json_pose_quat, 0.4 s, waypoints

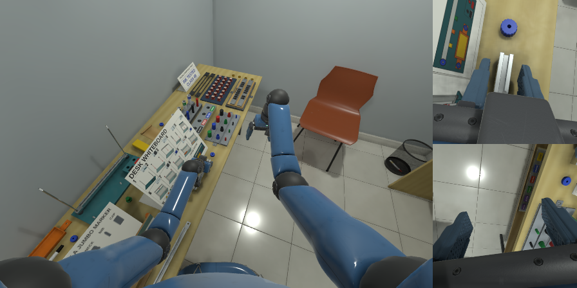R 658 -197 232, 4 12 -99, -2 99 12, 94. L 641 51 41, 61 -24 -75, -36 -93 0, 40. Base. Head 0 52. Camera 106 0 878, 62 0 -78, 0 -100 0
{"right": {"position": [0.658, -0.197, 0.232], "rotation": [0.019, -0.008, 0.998, 0.062], "gripper": 0.094}, "left": {"position": [0.641, 0.051, 0.041], "rotation": [0.067, 0.920, -0.173, 0.346], "gripper": 0.040}, "base": [0.000, 0.000, 0.000], "head": [-0.001, 0.900]}

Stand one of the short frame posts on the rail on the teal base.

{"right": {"position": [0.659, -0.197, 0.231]}, "left": {"position": [0.641, 0.051, 0.027]}, "head": [0.000, 0.902]}
